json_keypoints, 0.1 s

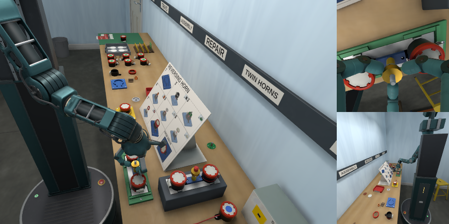R 326 355 54, 6 -5 -100, 69 -72 8, 31, tips 0 -24 136, 21 12 135, -20 12 136. Base. Camera 811 277 685, -74 29 -60, 30 95 8
{"arm": {"points": [319.5, 361.7, 173.5, 308.7, 374.0, 51.9, 343.8, 337.0, 55.8], "thumb": [0.0, -23.8, 135.7], "index": [20.9, 12.1, 135.2], "middle": [-20.5, 11.8, 135.8]}, "base": [0.0, 0.0, 0.000]}

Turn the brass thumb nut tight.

{"arm": {"points": [319.1, 359.9, 173.5, 302.7, 365.3, 52.0, 351.3, 349.0, 55.6], "thumb": [0.0, -23.1, 135.6], "index": [20.7, 12.0, 136.2], "middle": [-20.7, 11.8, 135.7]}}
